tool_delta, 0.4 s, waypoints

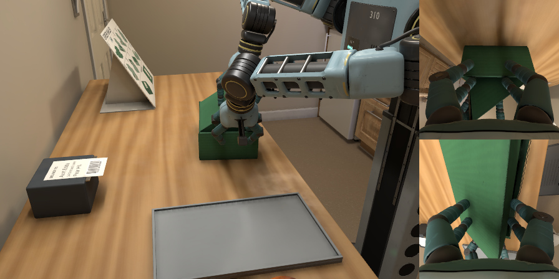R 64 322 883, -24 97 0, 97 24 2, 65, tips 19 -39 131, 19 42 131, -19 42 131, -19 -40 131. L 57 361 765, -2 81 58, -100 0 -3, 50, tips 19 33 131, 19 -33 131, -19 -33 131, -19 32 131. Base. Camera 1322, -1 44 90, 100 2 0

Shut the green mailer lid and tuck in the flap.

R500521513495500500505t500498500i500505500m500505500r500496500 L503500505500501500501t500500500i500500500m500499501r500503501 B500500500
